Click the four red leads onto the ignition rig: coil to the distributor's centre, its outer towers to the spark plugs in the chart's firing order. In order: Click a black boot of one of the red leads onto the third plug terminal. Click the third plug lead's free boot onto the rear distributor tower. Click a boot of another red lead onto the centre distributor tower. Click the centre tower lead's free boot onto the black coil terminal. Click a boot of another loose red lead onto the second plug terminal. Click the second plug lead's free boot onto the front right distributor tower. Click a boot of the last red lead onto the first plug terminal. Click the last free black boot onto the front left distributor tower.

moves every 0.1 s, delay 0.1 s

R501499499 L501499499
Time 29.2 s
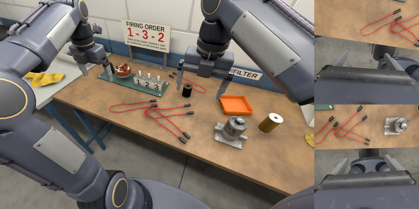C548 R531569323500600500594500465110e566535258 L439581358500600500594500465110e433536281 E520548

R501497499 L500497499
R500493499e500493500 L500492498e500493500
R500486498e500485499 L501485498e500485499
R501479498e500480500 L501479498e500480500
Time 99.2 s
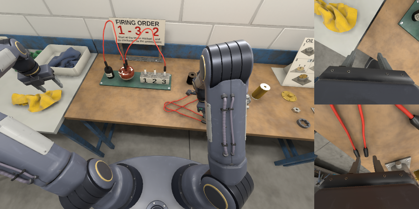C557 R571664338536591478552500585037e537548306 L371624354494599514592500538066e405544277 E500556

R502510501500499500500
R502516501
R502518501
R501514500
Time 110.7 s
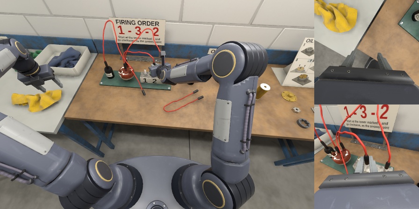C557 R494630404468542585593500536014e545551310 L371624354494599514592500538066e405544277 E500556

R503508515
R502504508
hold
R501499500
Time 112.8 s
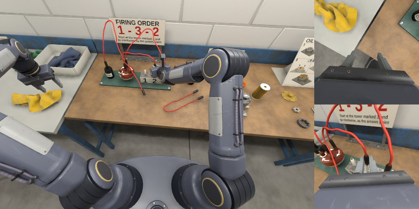C557 R495640413469542585594500535014e545560318 L371624354494599514592500538066e405544277 E500556

R501515500
R501519500
R501521500
R501523500
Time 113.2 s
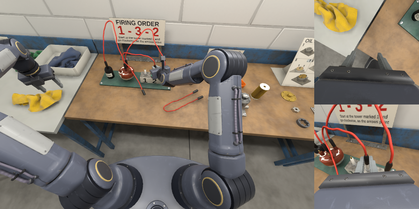C557 R495642414469539587594500534014e546562321 L371624355494599514592500538066e405544279 E500556

hold
hold
R501514500
R501508500
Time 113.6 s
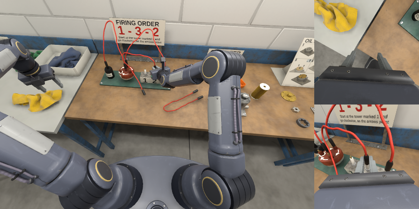C557 R495642414469538587594500534014e546563321 L371624355494599514592500538066e405544279 E500556

R501503500
R501498500
R501497500
hold
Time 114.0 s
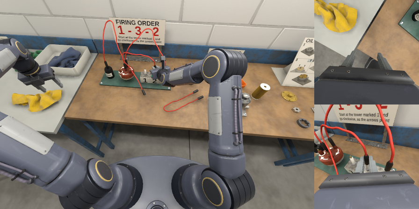C557 R495642413469541585594500534014e545561319 L371624355494599514592500538066e405544278 E500556

hold
hold
R501497500500500500511
hold
R501498500
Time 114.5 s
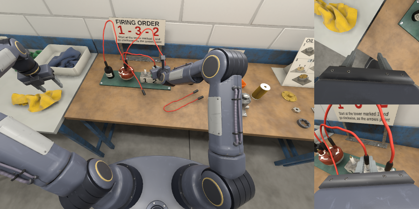C557 R495642413469543585594500535014e545561318 L371624354494599514592500538066e405544277 E500556

hold
R501499499
R501500497
R502499495
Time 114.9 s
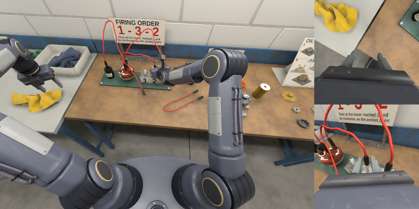C557 R496642414469542585594500535025e545561318 L371624354494599514592500538066e405544277 E500556

R504496492
R506494486
R508491480498499499500
R509487474494498498500
